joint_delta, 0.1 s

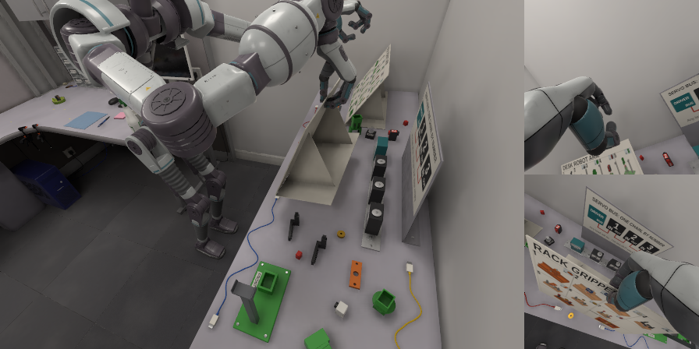R joints 97 29 -69 100 68 -102 70, 691 -11 1113, -38 3 -92, 92 -9 -38, 0, tips 21 54 151, 28 71 154, 6 72 153. L joints 52 60 -23 125 20 -68 53, 741 360 1191, 57 7 -82, -81 -11 -58, 7, tips 24 -38 133, 27 -78 135, 8 -54 93. Torso joints 511. Base. Camera 814 -751 1483, -34 66 -67, 92 37 -11

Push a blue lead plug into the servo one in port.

R489579516588534490506500t504529485i501480492m501491496 L502499498501497499498500t500500500i500500500m500500500 B500500500
